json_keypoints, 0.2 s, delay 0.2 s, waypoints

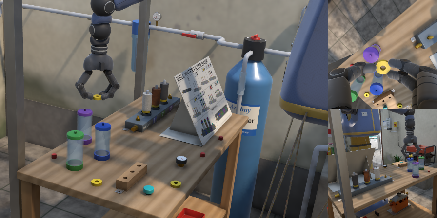R 870 -54 182, 1 1 -100, -66 -75 -1, 26, tips 0 -26 159, 15 23 160, -15 23 160. Base. Camera -21 1427 798, 36 -87 -35, -91 -41 8
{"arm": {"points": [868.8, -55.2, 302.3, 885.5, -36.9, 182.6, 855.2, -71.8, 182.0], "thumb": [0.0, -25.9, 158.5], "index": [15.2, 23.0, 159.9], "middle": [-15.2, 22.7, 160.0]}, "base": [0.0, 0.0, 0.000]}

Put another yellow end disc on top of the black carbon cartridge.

{"arm": {"points": [871.0, -159.8, 311.5, 884.4, -150.2, 191.5, 858.9, -170.0, 191.4], "thumb": [0.0, -23.1, 156.9], "index": [15.2, 21.0, 159.0], "middle": [-15.2, 19.8, 159.0]}, "base": [0.0, 0.1, 0.000]}
